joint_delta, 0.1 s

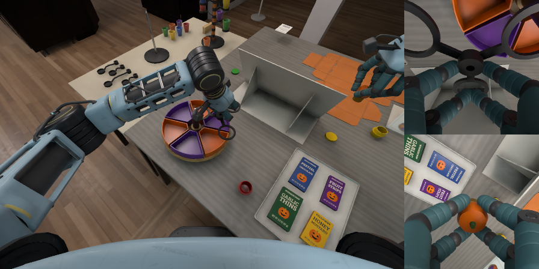R joints 104 75 -87 94 95 -106 29, 453 -423 350, 0 0 -100, 99 -15 0, 6, tips 20 -9 130, 19 14 130, -19 9 130, -19 -7 129. L joints 66 13 -68 95 55 -85 -61, 495 -74 233, 30 -30 -91, 70 71 0, 20, tips 18 17 130, 19 -20 130, -19 -5 130, -19 5 130. Torso joints 740. Base. Head 0 57. Camera 124 -3 657, 54 0 -84, 0 -100 0

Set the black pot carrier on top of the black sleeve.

R500500500500500500501494t498520489i500469481m500471481r500526482 L500564533473545523409485t500482492i500530485m500527482r500473482 B500500500 E500500
